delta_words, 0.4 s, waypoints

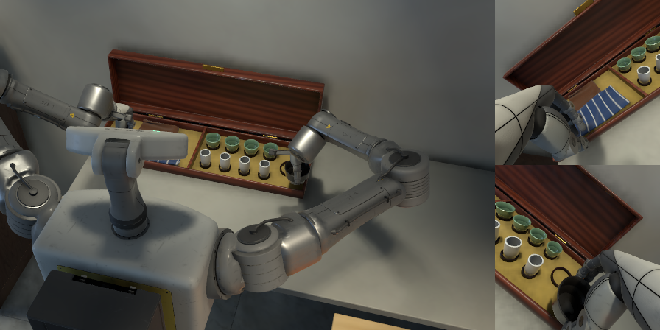R 170 1281 1224, 0 100 0, 15 0 99, 65, tips 12 10 134, 26 92 136, 7 92 135, -11 47 61. L -341 1220 1286, -2 100 -9, -23 -9 -97, 9, tips 17 -38 135, 24 -63 135, 6 -63 136, -11 -64 132. Base. Camera 1382, 1 72 70, 100 -2 0

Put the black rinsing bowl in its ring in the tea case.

R left 8 down 4 away 63 cw 4 close 14t501515499i499492500m500492499r500500500 L right 0 open 1t500500500i500500500m500500500r500500500 B500500500
